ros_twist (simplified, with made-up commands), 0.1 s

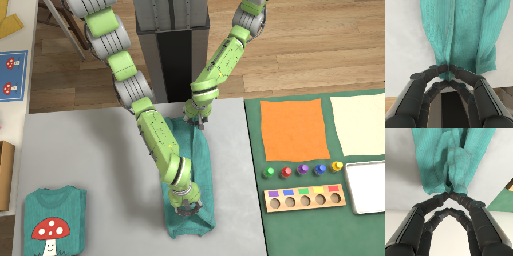R 581 -4 141, 33 10 -94, -18 98 4, 0, tips 19 -6 148, 18 8 149, -18 5 147, -18 -4 147. L 247 47 75, 0 -13 -99, -2 -99 13, 0, tips 18 6 147, 18 -8 146, -18 -7 147, -18 9 147. Base. Camera 651 -2 1179, -32 3 -95, 10 100 0

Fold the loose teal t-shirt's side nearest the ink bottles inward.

right_twist: {linear: {x: 0.012, y: -0.082, z: -0.064}, angular: {x: -0.05, y: -0.02, z: 0.09}}
right_gripper: {position: 0.000}
right_thumb: {thumb_x: 0.000, thumb_y: 0.000, thumb_z: 0.000}
right_index: {index_x: 0.000, index_y: 0.000, index_z: 0.000}
right_middle: {middle_x: 0.000, middle_y: 0.000, middle_z: 0.000}
right_ring: {ring_x: 0.000, ring_y: 0.000, ring_z: 0.000}
left_twist: {linear: {x: 0.002, y: -0.029, z: -0.021}, angular: {x: 0.00, y: -0.03, z: -0.12}}
left_gripper: {position: 0.000}
left_thumb: {thumb_x: 0.000, thumb_y: 0.000, thumb_z: 0.000}
left_index: {index_x: 0.000, index_y: 0.000, index_z: 0.000}
left_middle: {middle_x: 0.000, middle_y: 0.000, middle_z: 0.000}
left_ring: {ring_x: 0.000, ring_y: 0.000, ring_z: 0.000}
cmd_vel: {linear: {x: 0.000, y: 0.000}, angular: {z: 0.00}}
